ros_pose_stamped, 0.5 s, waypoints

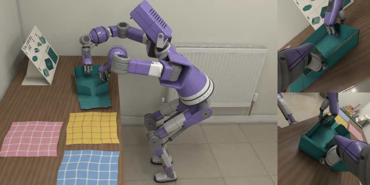R 586 -186 41, 3 -10 -99, -16 98 -10, 11, tips 15 35 123, 21 61 124, 4 61 123, -12 62 120. L 470 -45 61, -12 -1 -99, -99 0 12, 0, tips 15 -40 124, 19 -53 124, 3 -51 125, -12 -48 121. Base. Camera 471 1662 1051, -11 -84 -54, -99 9 6
right_pose: {position: {x: 0.5862, y: -0.1862, z: 0.0413}, orientation: {x: -0.079, y: 0.996, z: -0.051, w: 0.009}}
right_gripper: {position: 0.0107}
right_thumb: {thumb_x: 0.0154, thumb_y: 0.0352, thumb_z: 0.1226}
right_index: {index_x: 0.0206, index_y: 0.0607, index_z: 0.1239}
right_middle: {middle_x: 0.0042, middle_y: 0.0611, middle_z: 0.1227}
right_ring: {ring_x: -0.0124, ring_y: 0.0616, ring_z: 0.1204}
left_pose: {position: {x: 0.4699, y: -0.0450, z: 0.0609}, orientation: {x: 0.705, y: -0.707, z: -0.039, w: 0.044}}
left_gripper: {position: 0.0000}
left_thumb: {thumb_x: 0.0148, thumb_y: -0.0398, thumb_z: 0.1238}
left_index: {index_x: 0.0193, index_y: -0.0527, index_z: 0.1244}
left_middle: {middle_x: 0.0034, middle_y: -0.0507, middle_z: 0.1247}
left_ring: {ring_x: -0.0121, ring_y: -0.0479, ring_z: 0.1213}
base: {forward: 0.0000, left: 0.0000, turn_left: 0.000}

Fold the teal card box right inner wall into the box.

right_pose: {position: {x: 0.5856, y: -0.1871, z: 0.0314}, orientation: {x: -0.083, y: 0.996, z: -0.016, w: -0.002}}
right_gripper: {position: 0.0002}
right_thumb: {thumb_x: 0.0188, thumb_y: 0.0597, thumb_z: 0.1120}
right_index: {index_x: 0.0202, index_y: 0.0485, index_z: 0.1200}
right_middle: {middle_x: 0.0047, middle_y: 0.0569, middle_z: 0.1211}
right_ring: {ring_x: -0.0124, ring_y: 0.0608, ring_z: 0.1202}
left_pose: {position: {x: 0.4708, y: -0.0447, z: 0.0548}, orientation: {x: 0.706, y: -0.705, z: -0.042, w: 0.045}}
left_thumb: {thumb_x: 0.0161, thumb_y: -0.0697, thumb_z: 0.1088}
left_index: {index_x: 0.0202, index_y: -0.0377, index_z: 0.1171}
left_middle: {middle_x: 0.0042, middle_y: -0.0445, middle_z: 0.1217}
left_ring: {ring_x: -0.0118, ring_y: -0.0430, ring_z: 0.1182}
base: {forward: 0.0000, left: -0.0001, turn_left: 0.000}
